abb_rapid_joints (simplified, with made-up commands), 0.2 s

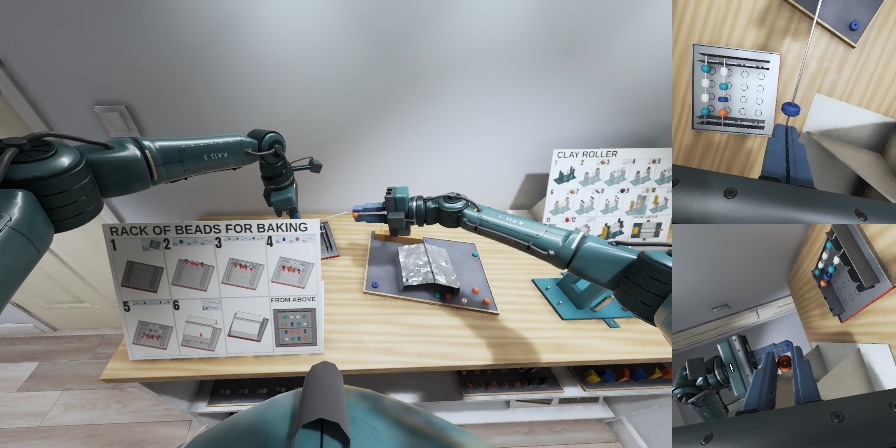R joints 65 44 -80 80 -28 34 7, 581 -80 198, 32 91 -26, -14 -23 -96, 16. L joints 95 18 -107 63 -70 70 -43, 581 73 171, 2 -20 -98, -100 -9 0, 1. Torso joints 484. Base. Camera 114 -4 570, 76 -3 -65, -4 -100 0
T_ROB_R: MoveAbsJ [65.2,43.8,-80.3,80.4,-28.3,33.6,7.3], v10, fine, tool0;
T_ROB_R: g_MoveTo 16.1;
T_ROB_L: MoveAbsJ [95.1,17.7,-106.9,63.4,-70.5,69.7,-43.4], v10, fine, tool0;
T_ROB_L: g_MoveTo 0.9;
Set_torso [483.9];
Set_base [0.0,0.0,0.0];

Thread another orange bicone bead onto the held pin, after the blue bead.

T_ROB_R: MoveAbsJ [66.3,43.1,-81.1,79.6,-29.0,33.1,8.3], v30, fine, tool0;
T_ROB_R: g_MoveTo 13.2;
T_ROB_L: g_MoveTo 0.0;
Set_base [0.0,-0.2,0.0];
